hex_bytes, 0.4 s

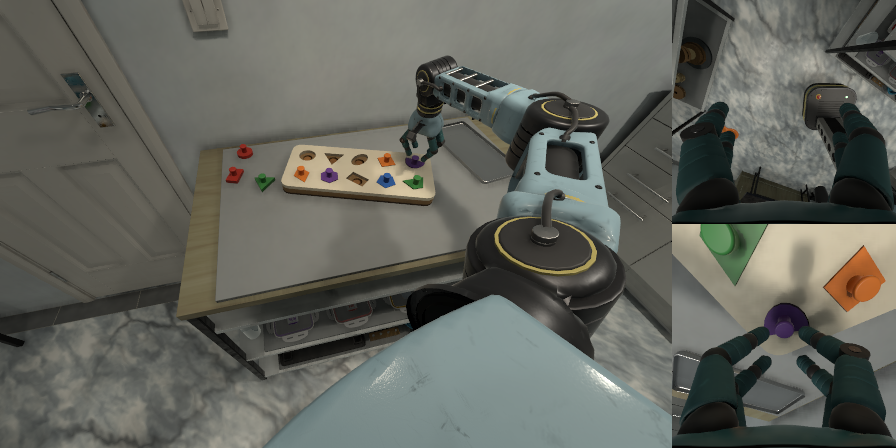R 243 473 653, 10 98 14, -80 0 60, 29, tips 19 -23 131, 19 23 131, -19 22 131, -19 -23 131. L -533 305 -124, 0 100 0, 73 0 68, 112, tips 19 66 131, 19 -66 131, -19 -66 131, -19 66 131. Base. Head -43 51. Camera 551, 0 78 63, 100 0 0

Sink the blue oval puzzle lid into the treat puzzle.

6F4430785800800800BC5800800800800800800800800800800800800800800800800800800000800800800800800800800800800800800800800800800800800
